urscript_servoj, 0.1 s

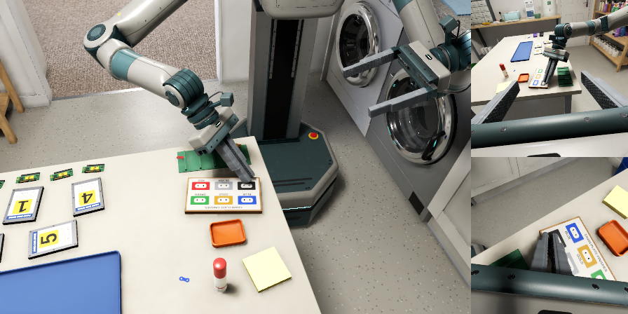R joints 41 56 -46 110 -105 59 -13, 625 -248 31, 38 52 -77, 80 -59 0, 7. L joints 39 22 -19 112 -90 78 -29, 579 8 232, 7 -95 -31, -100 -9 4, 128. Torso joints 659. Camera 1232 -356 736, -69 9 -72, 12 99 1
servoj([0.7158, 0.9844, -0.8071, 1.9245, -1.8291, 1.0336, -0.2311]) # right
rq_move(240) # right
servoj([0.6843, 0.3776, -0.3356, 1.9473, -1.5632, 1.3536, -0.4999]) # left
rq_move(0) # left
set_torso([0.659])

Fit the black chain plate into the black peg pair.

servoj([0.6704, 0.9775, -0.7940, 2.0280, -2.0738, 1.0470, 0.1227]) # right
rq_move(238) # right
servoj([0.6852, 0.3773, -0.3361, 1.9465, -1.5635, 1.3538, -0.4996]) # left
